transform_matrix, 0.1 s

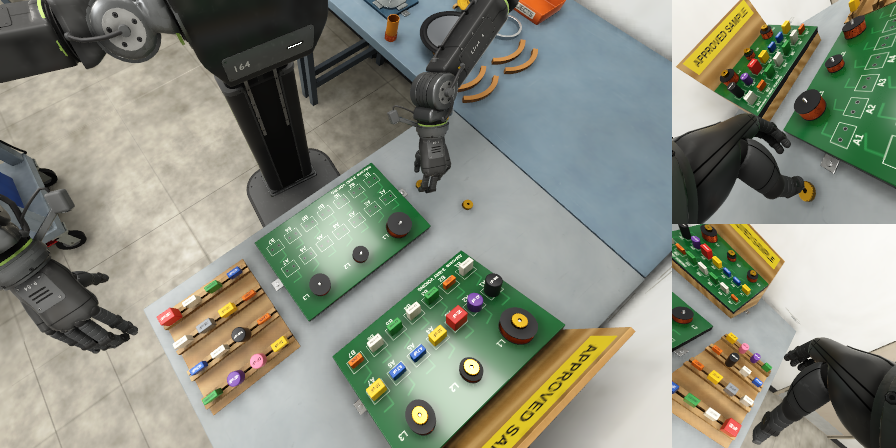R 454 -410 245, 0 0 -100, 99 14 0, 81, tips 13 -10 103, 18 89 104, 3 90 105, -11 90 102, -24 88 86. L 437 205 57, 0 0 -100, -95 30 0, 39, tips 13 -13 104, 20 -65 105, 6 -65 105, -8 -34 56, -18 -33 50. Base. Camera 658 -136 702, -32 15 -94, 48 88 -2
right matrix: -0.144 0.990 0.002 0.454 0.990 0.144 0.000 -0.410 0.000 0.002 -1.000 0.245; gripper: 0.081; thumb: 0.013 -0.010 0.103; index: 0.018 0.089 0.104; middle: 0.003 0.090 0.105; ring: -0.011 0.090 0.102; little: -0.024 0.088 0.086
left matrix: -0.300 -0.954 0.002 0.437 -0.954 0.300 0.003 0.205 -0.004 -0.001 -1.000 0.057; gripper: 0.039; thumb: 0.013 -0.013 0.104; index: 0.020 -0.065 0.105; middle: 0.006 -0.065 0.105; ring: -0.008 -0.034 0.056; little: -0.018 -0.033 0.050
base: 0.000 0.000 0.000

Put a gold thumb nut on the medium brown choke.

right matrix: -0.144 0.990 0.002 0.454 0.990 0.144 -0.001 -0.410 -0.001 0.001 -1.000 0.245
left matrix: -0.362 -0.932 0.000 0.427 -0.932 0.362 -0.001 0.232 0.002 0.000 -1.000 0.027; index: 0.021 -0.065 0.105; middle: 0.006 -0.065 0.106; ring: -0.008 -0.034 0.055; little: -0.018 -0.033 0.049
